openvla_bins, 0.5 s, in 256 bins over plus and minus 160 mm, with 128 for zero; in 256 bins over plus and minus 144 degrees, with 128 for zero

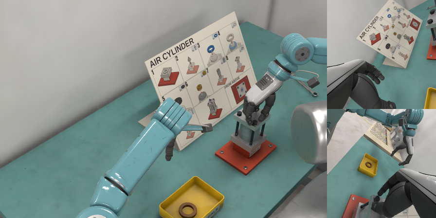R 258 29 1235, 1 75 66, -91 27 -30, 9, tips 15 30 124, 16 64 126, 6 44 68. L 2 96 1155, -1 75 66, 26 64 -72, 57, tips 15 -10 124, 21 -83 126, 4 -83 125. Base. Camera 1005, 0 -75 -66

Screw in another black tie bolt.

128 128 128 128 87 92 14 128 130 128 128 125 128 128 128 132 128 128 128 128 128 128 154 128 128 128 128 128 128 128 128 128 128 128 128
